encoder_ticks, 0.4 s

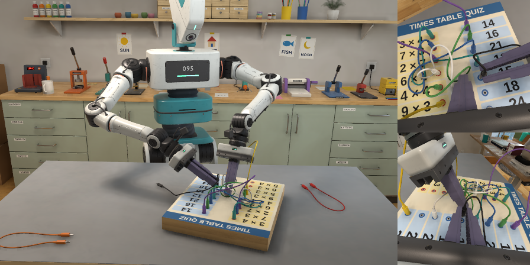R joints 58 35 -76 85 -102 25 -16, 613 -16 98, 49 69 -53, 82 -57 0, 10. L joints 84 17 -105 67 -96 44 14, 641 27 66, 36 -31 -88, -65 -76 0, 0. Torso joints 377. Base. Camera 1744 -385 660, -92 25 -30, 26 97 1
2705,2448,1182,3013,889,2334,1867,10,3003,2244,853,2810,959,2552,2204,0,377,0,0,2048

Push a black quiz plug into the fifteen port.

2688,2438,1179,2991,904,2317,1835,0,3002,2242,853,2808,961,2552,2201,0,377,0,0,2048
